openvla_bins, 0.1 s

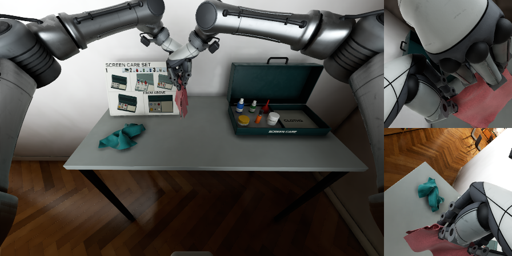R -45 -164 539, 0 64 77, -100 0 0, 0, tips 17 39 135, 27 54 135, 7 55 137, -11 47 60. L -44 -222 605, 0 64 77, -100 2 -2, 0, tips 16 -36 134, 27 -51 135, 7 -53 136, -11 -47 60. Base. Head 0 42. Camera 523, 0 -74 -67

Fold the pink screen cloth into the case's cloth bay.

128 128 128 128 128 128 0 128 128 128 128 128 128 128 128 128 128 128 128 128 128 128 128 128 128 0 128 128 128 128 128 128 128 128 128 128 128 128 128 128 128 128 128
